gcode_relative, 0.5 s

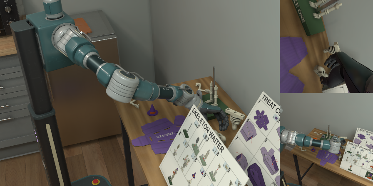R 505 -540 867, 4 -54 -84, 100 8 0, 38, tips 15 20 125, 21 73 125, 4 73 125, -12 74 122, -28 76 109. Base. Camera -353 -1643 1903, 36 78 -51, 88 -47 -8

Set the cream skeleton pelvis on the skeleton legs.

G91 G1 X1.1 Y-10.1 Z-18.3 A0.2 B-0.7 C0.0 S38.0
